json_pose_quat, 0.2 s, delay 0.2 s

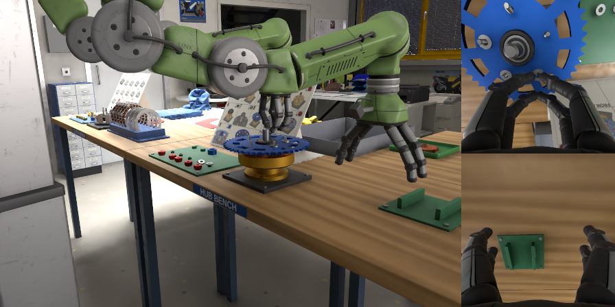R 459 -403 960, 0 -1 -100, 16 99 -1, 126, tips 19 -81 143, 18 80 143, -18 81 143, -18 -81 143. L 586 -47 988, -1 0 -100, 28 96 0, 6, tips 18 9 147, 18 -13 146, -18 -6 146, -18 5 146. Base. Camera -272 -695 1183, 70 67 -25, 69 -72 -3
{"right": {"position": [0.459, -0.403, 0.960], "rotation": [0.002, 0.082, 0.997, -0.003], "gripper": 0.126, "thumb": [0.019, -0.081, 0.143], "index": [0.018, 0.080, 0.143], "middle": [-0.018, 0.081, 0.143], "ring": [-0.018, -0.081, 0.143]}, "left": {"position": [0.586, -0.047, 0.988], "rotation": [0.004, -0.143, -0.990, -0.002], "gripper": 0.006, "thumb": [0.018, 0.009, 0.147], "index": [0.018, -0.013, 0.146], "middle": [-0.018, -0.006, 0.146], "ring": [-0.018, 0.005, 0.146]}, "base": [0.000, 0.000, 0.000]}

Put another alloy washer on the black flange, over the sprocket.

{"right": {"position": [0.459, -0.402, 0.960], "rotation": [0.002, 0.082, 0.997, -0.004], "index": [0.018, 0.081, 0.142], "ring": [-0.018, -0.080, 0.143]}, "left": {"position": [0.586, -0.046, 0.972], "gripper": 0.000, "thumb": [0.018, -0.003, 0.141], "index": [0.018, 0.004, 0.139], "middle": [-0.018, 0.008, 0.139], "ring": [-0.018, -0.008, 0.139]}}
